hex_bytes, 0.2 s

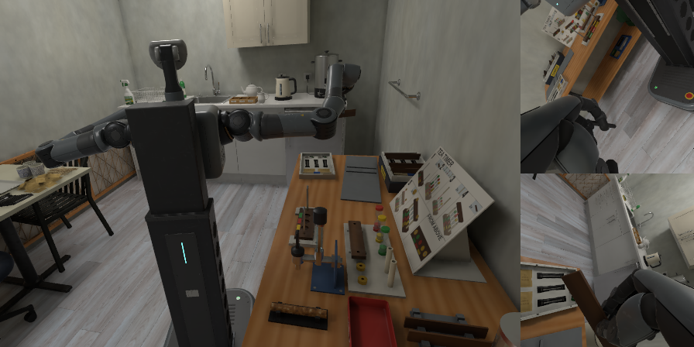R 369 327 1414, 33 92 20, -50 -1 87, 0, tips 17 39 123, 24 55 125, 6 54 124, -14 43 56. L -566 488 1382, -4 94 34, -93 -16 32, 25, tips 18 -18 107, 27 -75 109, 6 -44 75, -13 -40 67. Base. Camera 662, -3 41 91, 100 6 0

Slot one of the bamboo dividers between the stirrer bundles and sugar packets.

81180381780A80081BFFF800800800800800800800800800800800800800800800800800800BCD800800800800800800800800800800800800800800800
